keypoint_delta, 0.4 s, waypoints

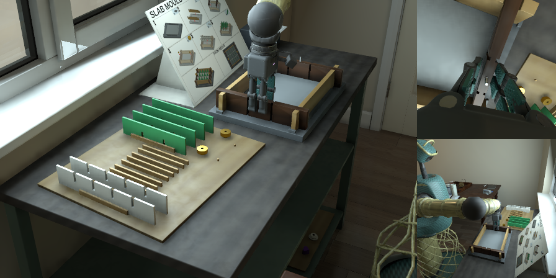R 141 687 1317, 0 100 0, -49 0 -87, 30. Camera 754, 0 52 85, 100 0 0

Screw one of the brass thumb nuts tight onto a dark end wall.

R499467499498499500501499498
